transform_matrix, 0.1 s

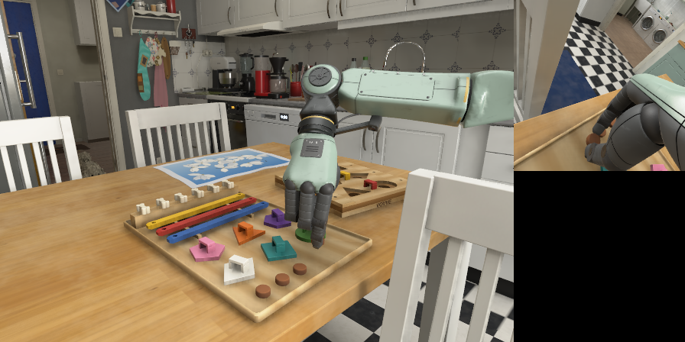R 470 109 57, 0 1 -100, -4 100 1, 7, tips 19 37 149, 21 72 151, 8 53 86, -13 49 76. Camera 376 633 321, 34 -90 -28, -94 -35 -2
matrix: -0.999 -0.043 0.004 0.470 -0.043 0.999 0.014 0.109 -0.005 0.014 -1.000 0.057; gripper: 0.007; thumb: 0.019 0.037 0.149; index: 0.021 0.072 0.151; middle: 0.008 0.053 0.086; ring: -0.013 0.049 0.076

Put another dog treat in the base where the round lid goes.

matrix: -0.998 0.064 -0.002 0.460 0.064 0.998 0.010 0.073 0.003 0.010 -1.000 0.083; gripper: 0.000; thumb: 0.020 0.039 0.149; index: 0.022 0.069 0.150; middle: 0.008 0.052 0.085; ring: -0.013 0.049 0.077
